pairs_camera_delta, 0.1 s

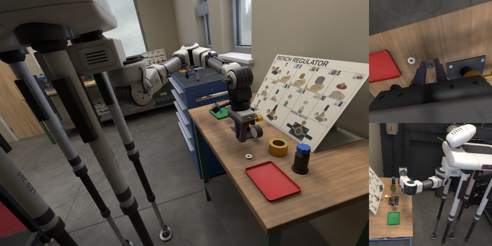R 213 52 646, 17 87 46, -21 -42 88, 22. Base. Camera 1282, -17 -87 -46

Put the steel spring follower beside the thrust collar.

position x=+1 y=+29 z=+7 rotation rx=-0.2 ry=+0.1 rz=-0.1 grip=-22 | base forward=+0 left=+0 turn_left=+0.0
